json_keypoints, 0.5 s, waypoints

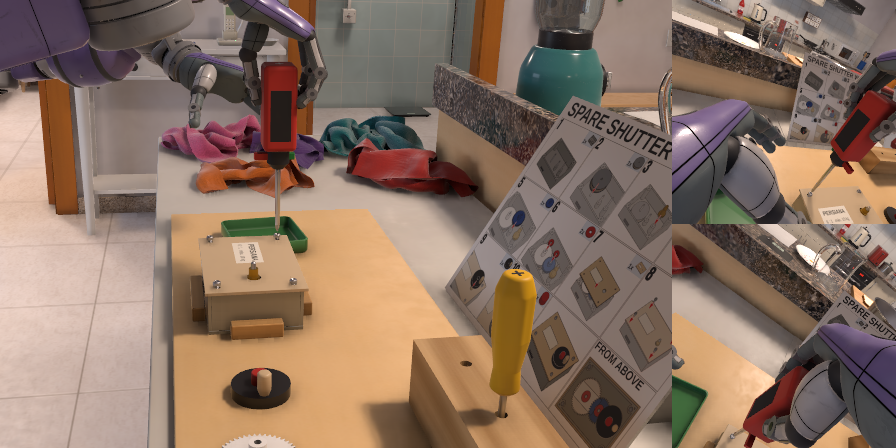R 546 107 255, -3 0 -100, 100 1 -3, 36, tips 15 20 124, 22 71 126, 4 71 125, -12 71 122. L 494 231 198, 0 -84 -54, -100 0 -1, 85, tips 15 3 125, 21 -97 125, 4 -97 126, -13 -97 122. Base. Camera 414 -905 445, 19 92 -33, 98 -19 3
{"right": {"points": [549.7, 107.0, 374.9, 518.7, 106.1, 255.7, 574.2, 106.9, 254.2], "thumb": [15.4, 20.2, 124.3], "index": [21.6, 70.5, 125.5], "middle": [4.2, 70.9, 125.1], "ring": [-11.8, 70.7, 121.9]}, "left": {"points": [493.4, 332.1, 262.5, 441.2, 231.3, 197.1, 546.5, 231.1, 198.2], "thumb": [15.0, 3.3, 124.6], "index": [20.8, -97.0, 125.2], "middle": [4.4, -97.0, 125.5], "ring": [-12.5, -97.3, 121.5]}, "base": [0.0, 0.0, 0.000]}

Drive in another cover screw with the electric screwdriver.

{"right": {"points": [550.0, 106.7, 360.4, 526.5, 105.8, 241.0, 566.9, 106.4, 239.9], "thumb": [17.6, 63.4, 106.4], "index": [19.7, 44.5, 116.5], "middle": [4.7, 57.9, 121.0], "ring": [-11.5, 63.7, 120.3]}, "left": {"points": [493.2, 332.1, 262.5, 441.2, 231.2, 197.1, 546.1, 231.0, 198.2], "thumb": [15.1, 2.5, 125.0], "index": [20.7, -96.6, 125.9], "middle": [4.4, -97.1, 125.5], "ring": [-12.6, -97.8, 121.3]}, "base": [-0.2, 0.0, 0.000]}
